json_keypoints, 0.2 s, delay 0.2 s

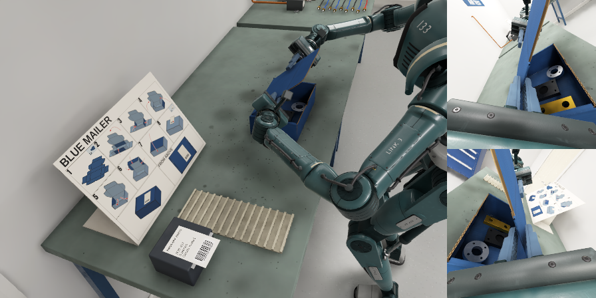R 476 -81 148, 21 96 -19, 67 0 74, 16. L 481 97 146, 17 -97 -18, -66 2 -75, 6. Base. Camera 195 972 773, 37 -65 -67, -91 -40 -11
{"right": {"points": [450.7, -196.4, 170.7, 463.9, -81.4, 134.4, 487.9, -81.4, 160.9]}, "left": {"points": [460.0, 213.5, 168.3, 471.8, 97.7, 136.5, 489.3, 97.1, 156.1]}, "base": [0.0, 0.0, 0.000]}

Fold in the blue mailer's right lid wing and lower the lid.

{"right": {"points": [441.6, -229.8, 181.0, 453.5, -114.5, 144.1, 480.2, -114.7, 173.5]}, "left": {"points": [460.3, 212.6, 165.6, 475.0, 96.7, 136.4, 488.2, 96.3, 151.4]}}
